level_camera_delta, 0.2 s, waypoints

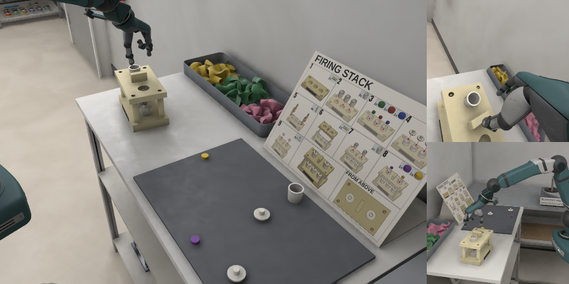R -221 499 1136, 0 100 0, 59 0 81, 38, tips 15 10 124, 15 83 125, 7 43 70. Base. Camera 688, 0 59 81, 100 0 0

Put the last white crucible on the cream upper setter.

R539494460500511500498t500501500i500500500m499501504 B500500500
